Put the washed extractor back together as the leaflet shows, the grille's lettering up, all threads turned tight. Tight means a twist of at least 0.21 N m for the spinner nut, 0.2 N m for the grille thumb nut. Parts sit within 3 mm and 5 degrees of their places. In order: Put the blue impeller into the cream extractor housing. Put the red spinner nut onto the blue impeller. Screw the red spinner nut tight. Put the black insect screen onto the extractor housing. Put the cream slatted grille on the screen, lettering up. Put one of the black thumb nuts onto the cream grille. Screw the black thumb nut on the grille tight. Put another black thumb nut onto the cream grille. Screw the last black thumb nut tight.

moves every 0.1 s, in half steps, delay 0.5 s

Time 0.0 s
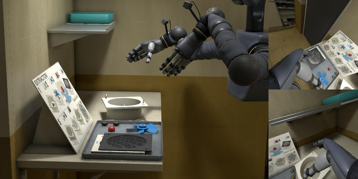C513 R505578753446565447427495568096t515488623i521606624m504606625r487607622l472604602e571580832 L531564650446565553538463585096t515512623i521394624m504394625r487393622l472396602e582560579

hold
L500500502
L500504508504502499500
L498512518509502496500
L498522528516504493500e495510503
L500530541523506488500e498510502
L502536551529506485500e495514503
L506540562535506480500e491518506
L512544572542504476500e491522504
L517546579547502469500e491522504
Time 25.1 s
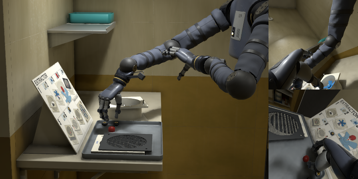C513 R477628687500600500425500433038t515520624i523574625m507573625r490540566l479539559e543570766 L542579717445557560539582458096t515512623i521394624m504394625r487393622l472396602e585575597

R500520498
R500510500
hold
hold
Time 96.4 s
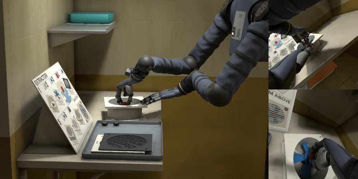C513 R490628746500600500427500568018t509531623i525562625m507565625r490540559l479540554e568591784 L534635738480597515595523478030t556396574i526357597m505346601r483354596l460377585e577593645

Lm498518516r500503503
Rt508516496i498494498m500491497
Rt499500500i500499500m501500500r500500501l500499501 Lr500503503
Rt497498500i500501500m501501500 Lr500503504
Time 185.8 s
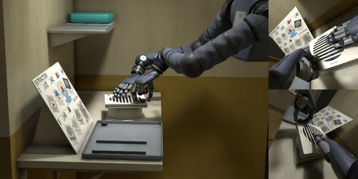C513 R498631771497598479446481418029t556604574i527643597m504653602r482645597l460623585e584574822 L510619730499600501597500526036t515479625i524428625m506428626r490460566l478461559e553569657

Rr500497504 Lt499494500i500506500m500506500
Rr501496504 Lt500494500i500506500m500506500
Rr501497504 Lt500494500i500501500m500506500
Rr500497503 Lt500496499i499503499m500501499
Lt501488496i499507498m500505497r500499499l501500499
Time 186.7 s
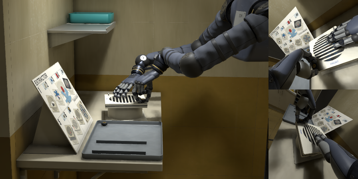C513 R498631771497598479446481418029t556604574i527643597m504653602r483645598l460623585e584574822 L510619730499600501597500526019t515470625i524435626m506437626r490460566l478461559e553569657

L496500501500564500500r500500497l501499498
Rr500497503 L498502502500588498500r500500497l500499498e485472424
L498502502500600498500r500500497l500500498
Rr500498503 L498502502500604498500l500500498e483454431
L500502502500598500500r500499498l500499498
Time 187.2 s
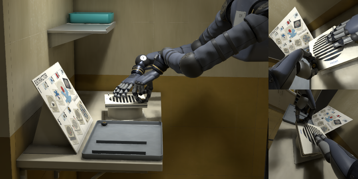C513 R498631771497598479446481418029t556604574i527643597m504653602r482644597l460623585e584574822 L510619730500600500598500518016t515468624i524437626m506438625r490460563l479461556e553568654

L500502502502586498500
Rr500498502 L500502502500578498500
Rr500497503 L500502502500572498500r499499499l500499499
Rr500498502 L500502502500570498500
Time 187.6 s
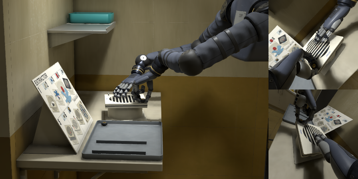C513 R498631771497598480446481418029t556604574i527643597m504653602r482644598l460623585e584574822 L510619730500600500589500455016t515468625i525437626m506438625r490460559l479460553e550561639

L500502502500568500500
L500502502500570500500r500499499
Rm498486512r499499500 L502502502500576498500
L502502502500580498500
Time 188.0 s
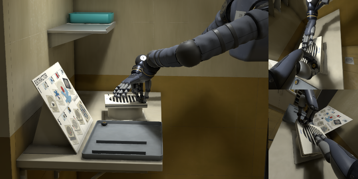C513 R498631771497598479446481418029t556604574i527643597m504653602r483645598l460623585e585574822 L510619730500600499546499411016t515468624i525437626m506438625r490459558l479459552e546553636

Rm498487512r499499500 L502502502500574500500
Rm498486513r499499499 L502500502500564500500
Rr499499499 L504500501500540500500
Rm498487512r499500498
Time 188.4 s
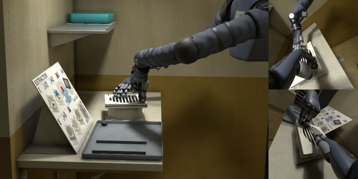C513 R498631771497598479446481418029t556604574i527643597m504653603r483644599l460623585e585574822 L510619730500600499496499400016t515468625i525437626m506438625r490458557l478458551e546555642

Rr499501497
Rr498502496
Rm498487512r498502495 L500500500500500500500
Rr498503494
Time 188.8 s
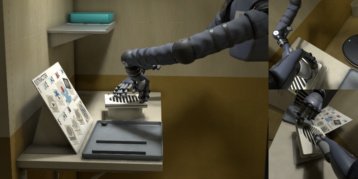C513 R498631771497598479446481418029t556604574i527643597m505653603r483644599l460623585e585574822 L510619730500600500449500414016t515469625i525438626m506438625r490458556l478458551e546555655

Rm497487513r499503494
Rr500500499
Rm497486514r501498503 L500500500500500500500
Rm497485515r501498504
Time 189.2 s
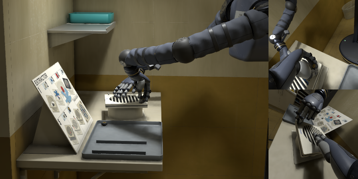C513 R498631771497598479446481418029t556604574i527643597m505653602r483645598l460623585e585574822 L510619730500600500447500415016t515469625i525438626m506438625r490458556l478458551e546555656

Rr501498504
Rm497484515r501499502
Rr501499502 Lt503476491i497512496m500509496r500499499
Rr500498503 Lt501488497i498506498m500505498r500499500
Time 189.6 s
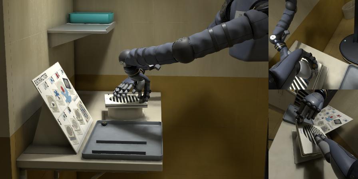C513 R499631771498598480446482418030t556604574i527643597m505655600r481648592l460623585e584574822 L510619730500600501447501415016t515469625i525438626m506438625r490458556l478458551e546555656

Rm497484515r500498503 Lt500501500i500499500m500499500r500501500
Lt500502500i500498500m500498500r500501500
Rr500498502 Lt500502500i500497500m500497500
Rr500497503 L498502500t500503500i500496500m500496500
Rm497484515 L496502499t501507500i500492500m500491500r500501502l500501502
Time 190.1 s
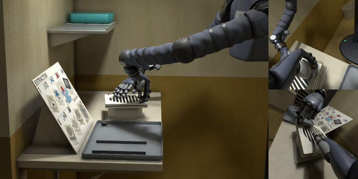C513 R499631771497598479446481418030t556604574i527643597m505654601r482646596l460623585e584574822 L510619730500600501447501415016t515469625i525438626m506438625r490457556l478458551e546555656

Rr500498501 Lt501508499r500501506l501503503
Rr501498502 Lt500505500i499495500m500495500l501502505
Li499499500l500501503
Rr501497503 Lr500500502l500500502
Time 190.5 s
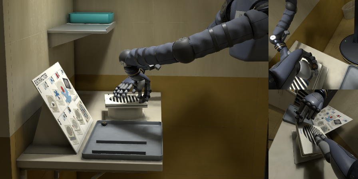C513 R499631771497598479446481418030t556604574i527643597m505654602r482646597l460623585e584574822 L510619730500600501447501415022t514472625i525435626m506436625r490458556l478458551e546555655

Rr500498503 Lt500499500r500500502l500500502
Lr500500502
Lr500500502l500500502
Lr500500502l500500502
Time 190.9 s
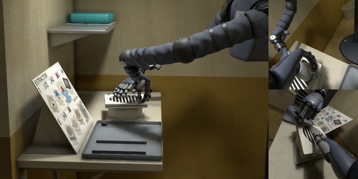C513 R499631771497598479446481418030t556604574i527643597m504654602r482645597l460623585e584574822 L510619730500600501447501415037t515479625i524428626m506428625r490459562l479461555e546555656

Rr500498501
Rr500499501 L498502500498498500500
Rr501498502 L500502500498496500500
L500500500498488498500
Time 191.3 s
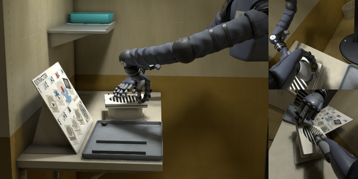C513 R499631771497598479446481418029t556604574i527643597m504653602r482645597l460623585e584574822 L510619730500600501447501415036t515479625i524428626m506428625r490459565l478461558e546555656

L500496502500478498500
L496496501500462500500
L496496499500448500500
L498500500500440500500e500494439
Rr500498502 L500502500500438500500
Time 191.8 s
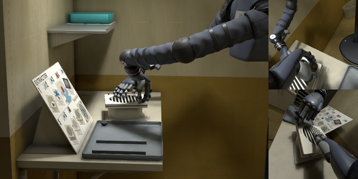C513 R499631771497598479446481418029t556604574i527643597m504654602r483645597l460623585e584574822 L511619730500600500451500413036t515479625i524428626m506428625r490459566l478461559e546555654

L498500502500438500500
Rm497484514 L498500502500438500500
Rr500498503 L498502502500438498500
L498504502502438498500
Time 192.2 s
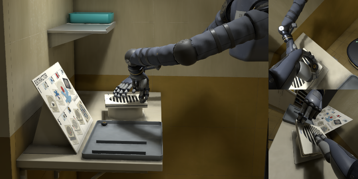C513 R499631771497598479446481418029t556604574i527643597m504653602r483645597l460623585e584574822 L510618730500600500484500401036t515479625i524428626m506428625r490459566l478461559e546555643

L498506500500444500500
Rr500498502 L500508502500454500500
L498508502500468500500
hold
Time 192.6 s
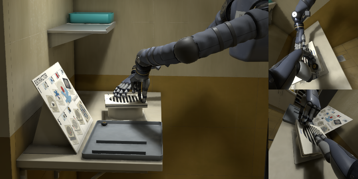C513 R499631771497598479446481418029t556604574i527643597m504653602r482645597l460623585e584574822 L510618730500600500529500404036t515479625i524428626m506428625r490459566l478461559e546552636

hold
Rm498485514 Lt500498500i500502500m500501500
Lt500494500i500506500m500505500
Lt500494500
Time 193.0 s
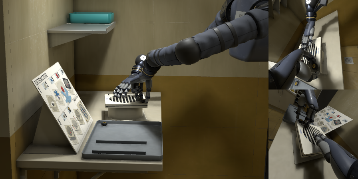C513 R499631771497598479446481418029t556604574i527643597m504653602r482645598l460623585e584574822 L511619730500600500559500419036t515479625i524428626m506428625r490459566l478461559e547554635

Rm498485514 Lt500494500i500506500m500505500
Li500506500m500505500
Lt500500499i500506500m500505500
Li500507500m500505500
Li500501500m500503500
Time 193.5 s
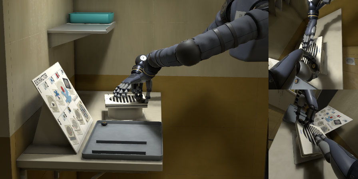C513 R499631771497598479446481418029t556604574i527643597m504653602r482645597l460623585e584574822 L510619730500600500560500420027t515474625i524433626m506431625r490459566l478461559e547554635

Lt501488497i499507497m500505497r500500499
Lt502477493i498511495m500509495r500500497l501500497
Lt503470490i497516494m500513494
Rr501498502 L498502500500512500500t502473490r500500497
L498502500500530498500r500500497l501499498
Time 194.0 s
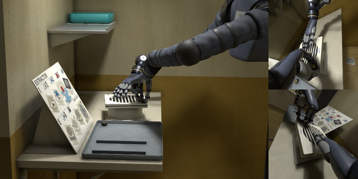C513 R499631771497598479446481418029t556604574i527643597m504653602r482645597l460623585e584574822 L510619730500600500560500420021t515473624i524438626m506437626r490459566l478461559e547554635

L498502500500542498500m499513494l501499498
L498502502500548500500r500500497l500500498
L498502502500548500500l500500498
Rr500498503 L498500502500548500500r500499497l500500498
L498500502502536500500
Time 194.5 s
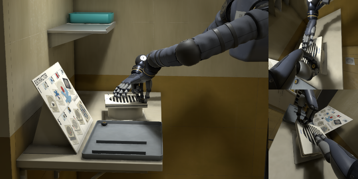C513 R499631771497598479446481418029t556604574i527643597m504653602r482645597l460623585e584574822 L510619730500600500555500416016t516469624i524439626m507437625r490459562l479461556e547553635

Lt500474490l500499498
Rr500498502 L498500502500504500500m499512495r499499498
Rr500497502
hold
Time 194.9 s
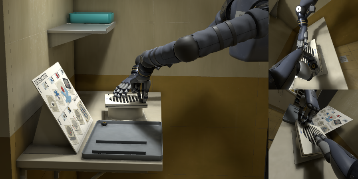C513 R499631771497598480446481418029t556604574i527643597m504653602r483645597l460623585e584574822 L510619730501600500524500403016t516469624i524439626m506438625r490460559l479460553e546552637

L498502502500510500500
Rr500497504 L498502502500522500500
L498500502500530500500
L496502501500532500500e500502520
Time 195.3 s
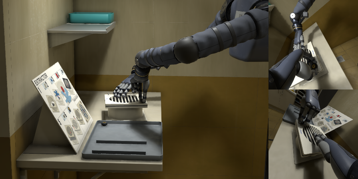C513 R499631771497598479446481418029t556604574i527643597m504653602r483645597l460623585e584574822 L510619730500600500512500401016t517469624i524439626m506438625r490458557l479459551e546553638

Rr500498502 L496502501500524498500t498474490m501511495r500499499l500499500
Rr500498502
Rm498486514 L498500502500504500500
hold
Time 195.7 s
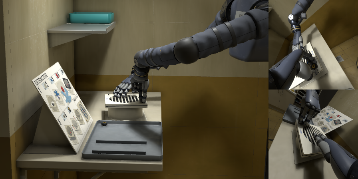C513 R499631771497598480446481418029t556604574i527643597m504653602r482645597l460623585e584574822 L510619730500600500505500400016t517470624i524439626m505438625r490458556l478459551e546553639

Lt497475491i498514495m499510496
Rm497487513 Lt498487496i499507498m500505498
Lt500501500i500499500m501500500
Rm498486513 L498502502t500501500i500498500m501498500
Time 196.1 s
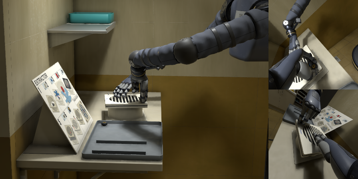C513 R499631771497598479446481418029t556604574i527643597m504653602r482645597l460623585e584574822 L510619730501600500489501401016t517470624i524439626m506438625r490457556l478458551e546554642

Lt500502500i500497500m500497500
Lt500502500i500496500m500496500
Lt499507500i500491500m500492500r500502502l500501502
Lt498508500m500493500r500501503
Lt498505500r500500505l501502506
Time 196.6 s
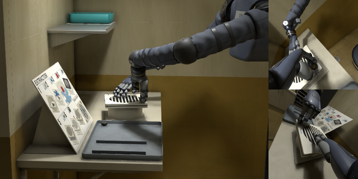C513 R499631771497598479446481418030t556604574i527643597m504654602r482645597l460623585e585574822 L510619730500600500488500401019t517472624i524437626m507437625r490457556l478458551e546554642

Lt498501500r500501506l501501503
Lt499499500r500501503
Rm498486513 Lr500500502l501501503
Lr500500502
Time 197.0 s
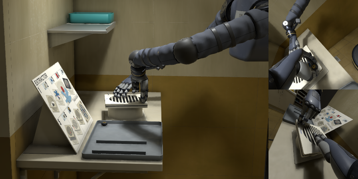C513 R499631771497598479446481418030t556604574i527643597m504654602r482645597l460623585e584574822 L510619731500600500488500401030t517476624i524431626m507431625r490458557l478459552e546554643

hold
Rm498485513 Lr500500502l500500502
Lr500500502
L496502499500482500500
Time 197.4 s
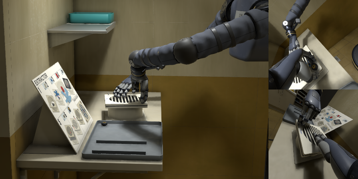C513 R499631771497598479446481418030t556604574i527643597m504654602r482645597l460623585e584574822 L510619730500600500488500401037t515479624i524428626m507428625r490459562l478460556e546554643

Rr500498503 L496502499498454500500r500501501
Rm498484514 L498500500498436500500
L500496500500432500500e502496470
Rm498485513r499499502 L500498502502432498500e515530476
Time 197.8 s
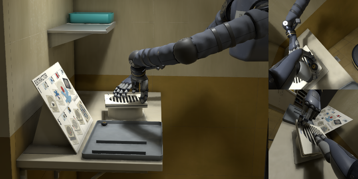C513 R499631771497598479446481418029t556604574i527643597m504653602r482645597l460623585e584574822 L510619730500600500488500401036t515479624i524427626m507428625r490459565l479461559e546554642

L498504502500432498500
Rm498486514r499498502 L496506501500448500500
Rm498486513r500498502 L495502503500474502500
Rm498486514r500497503
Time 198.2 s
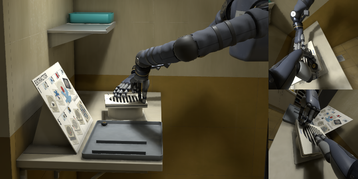C513 R498631771497598479446481418029t556604574i527643597m504653602r482645598l460623585e584574822 L510619730500600499528499404036t515479624i524428626m507428625r490460566l479461560e546552636

Rr500499501 L498502502500500500500
Lt500499500i500502500m500501500
Lt500495500i500506500m500505500
Li500506500
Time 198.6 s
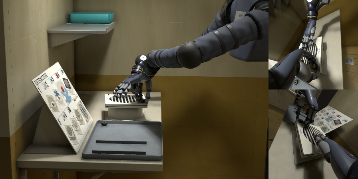C513 R499631771497598479446481418029t556604574i527643597m504653602r482645598l460623585e584574822 L510619730500600500560500420036t515479624i524428626m507428625r490460566l479461560e548557635

Rm498486512r500499500 Lt500495500i500507500m500505500
Rr499499499 Lt500496500i500507500m500505500
Rm498487512r499499499 Lt500496500i500507500m500505500
Rm498487512r499499499 Lt500496500i500507499m500505500
Rr500500498 Lt499500500i500502499m500502500
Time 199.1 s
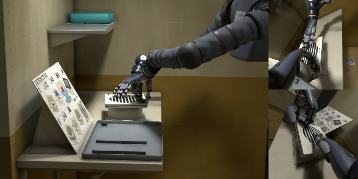C513 R498631771497598479446481418029t556604574i527643597m504653603r482644599l460623585e584574822 L510619730500600500560500420031t515477624i524431626m507431625r490460566l479461560e548557635

Rr499501497 Lt501489497i498508497m499505498r500500499l500500499
Rm498487512r499502496 Lt502478493i497512496m499509496r500500497l500500497
Rr499502495 Lt503471489i497516494m499512494l501500497
Rr499503494 L496502499500512500500r500500497
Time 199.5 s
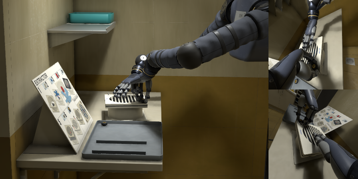C513 R498631771497598479446481418029t556604574i527643597m504653602r482644598l460623585e584574822 L510619730500600500560500420020t515472625i525438626m507437626r490460566l479461560e548557635

Rm498487513r499503493 L498502500500532500500i497517494m499513494r500500497l501499497
Rr500500499 L498500502500544500500
Rm498486514r501500502 L498500502500546500500t502476491i497516494m500510496r500500497
Rm498485515r501499504 L498500500500546500500t500474490i498518494r500500497l500500498
Rr501498504 L498500500500548500500l500500498
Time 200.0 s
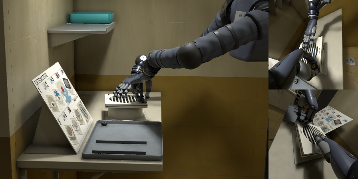C513 R499631771497598480446481418030t556604574i527643597m504654601r482646595l460623585e584574822 L510619730500600500558500418017t515470624i524438626m506438625r490460563l479461557e548557635

Rm498484515r500497504 L500500502500536500500t497473490m500509496r500499497l500500498
Rr500498502 L500500502500518500500t496474490l500499498
Rr500499501
Rm497484515r500499501
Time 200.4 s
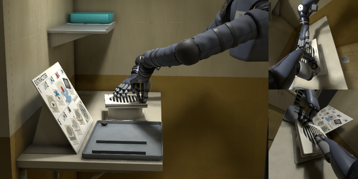C513 R499631771498598480446482418030t556604574i527643597m505655600r482648593l460623585e584574822 L510619730500600500528500404016t519470624i523438626m505440624r490460560l479460554e547554636

Rr500498502 Lt494474490r499498499l500499499
L500502502500508498500
Rr500498502 L500502500500522498500
Rr500498502 L500500500500530500500
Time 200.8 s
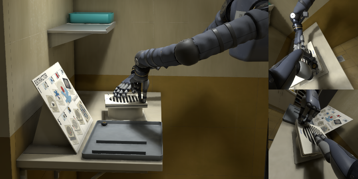C513 R499631771497598479446481418030t556604574i527643597m505654601r482646596l460623585e584574822 L510619730500600500512500401014t520469624i525439626m505440624r490459557l478459552e547555638

L500500500498534500500t493474489r500499500
L500500500498526500500
Rr500498503 L500500500500512500500
hold
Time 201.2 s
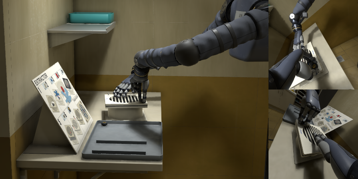C513 R499631771497598479446481418030t556604574i527643597m504654602r482645597l460623585e584574822 L510619730501600501506501400014t519469624i525439626m505440624r490458556l478458551e547555639

hold
Lt495482494i497512496m501507497
Lt498495499i499504499m500502499
Lt500501500i500499500m500499500
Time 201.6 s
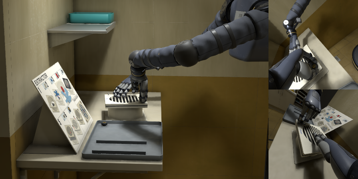C513 R498631771497598479446481418030t556604574i527643597m504654602r482645597l460623585e584574822 L510619730500600500489500401014t518469624i525439626m505440625r490457556l478458551e547556642

Rr500498502 Lt500502500i500498500m500498500
L500502500t499503500i500497500m500496500
Lt499504500i500495500m500495500
Lt498509500i500490499m501489500r500500503l500501501
Rr500497503 Lt497507500i499492499r500502506l501502505
Lt498504500m502494500r500501504l500502504
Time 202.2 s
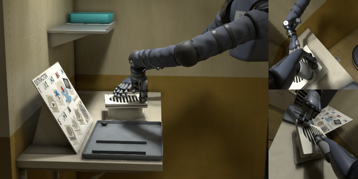C513 R498631771497598479446481418029t556604574i527643597m504653602r482645597l460623585e584574822 L510619730500600500489501401018t519471624i525437626m504439625r490457556l478458551e547556642

Lt498500500i499499500m501499500r500502506l501501506
hold
Lr500502503l501500504
Rr501498503 Lr500500502l500500502
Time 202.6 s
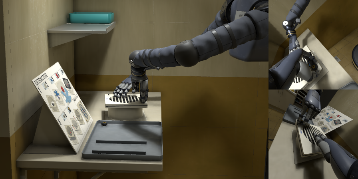C513 R499631771497598479446481418029t556604574i527643597m504653602r482645597l460623585e584574822 L510619730501600500488500401035t517479624i525429626m505429625r490458559l478459552e547556642

hold
Lr500500501
Rr500498502 Lt500495500i500506500m500504500
Rm498484514
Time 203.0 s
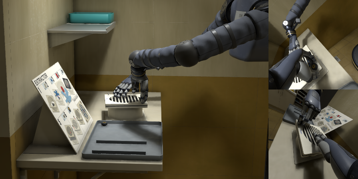C513 R499631771497598479446481418029t556604574i527643597m504653602r482645597l460623585e584574822 L510619730500600500488500401036t515479624i524427626m506427625r490460564l479461558e547556642

Lt500495500i500506500m500504500
Lt500496500i500506500m500504500
Lt500496500i500506500m500504500
Rm498485514 Lt500496500i500506500m500504500
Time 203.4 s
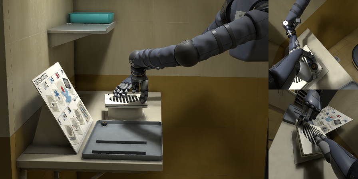C513 R499631771497598479446481418029t556604574i527643597m504653602r482645597l460623585e584574822 L510619730500600500488500401035t515478624i524429626m506428625r490460566l478461559e547556642

Lt500496500i500502500m500504500
Lt500501500m500504500
Lt500498499i500504499m501500500
Rr501497503 Lt501486496i499510497m500505498r500500499l501500499
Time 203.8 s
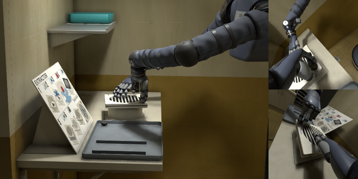C513 R498631771497598479446481418029t556604574i527643597m504653602r482645597l460623585e584574822 L510619730500600500489500401022t515472624i524437626m506434625r490460566l478461559e547556642

Lt502475491i498514495m500510495r500500497l501500497
Lt502473490i497514495m499512495
L498502502500506500500t502473490i497515495m499512495r500500497
L498500502500522500500r500500497l500500498
L498500502500538500500t503473489i497515494l501500498
L498502502500544500500t502472489m500512495r500500497l500499498
